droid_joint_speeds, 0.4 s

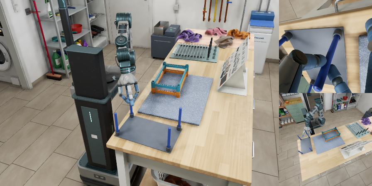R joints 76 87 -3 124 -8 36 -96, -259 -315 1007, -34 -23 -91, 50 -87 3, 6, tips 0 -11 156, 98 0 156, 0 14 156, -97 0 156. Torso joints 583. Base. Camera -1326 -777 1812, 78 30 -55, 33 -94 -4

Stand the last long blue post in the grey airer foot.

[0.00, 0.01, 0.07, 0.06, -0.01, -0.12, -0.02, 1.00, 0.000, 0.004, -0.007, 0.000, 0.000, 0.000, 0.000, 0.003, 0.009, 0.000, 0.000, 0.000, -0.001, 0.000, 0.000, 0.000]
